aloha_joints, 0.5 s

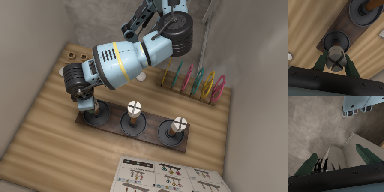R joints 47 115 21 135 -44 99 -131, 255 -338 399, 0 0 -100, 0 100 0, 110. L joints -40 112 54 79 101 -76 -7, 511 547 154, 1 0 -100, 24 97 0, 45. Torso joints 396. Base. Camera 464 832 834, -21 -32 -92, -91 41 7
[-0.696, 1.950, 0.937, 1.374, 1.766, -1.335, -0.125, 0.41, 0.821, 2.000, 0.364, 2.351, -0.764, 1.733, -2.285, 1.00, 0.396, 0.000, 0.000, 0.000]

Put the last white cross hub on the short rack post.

[-0.715, 1.954, 0.930, 1.370, 1.768, -1.309, -0.127, 0.32, 0.819, 2.002, 0.365, 2.350, -0.764, 1.732, -2.286, 1.00, 0.396, 0.000, 0.000, 0.000]
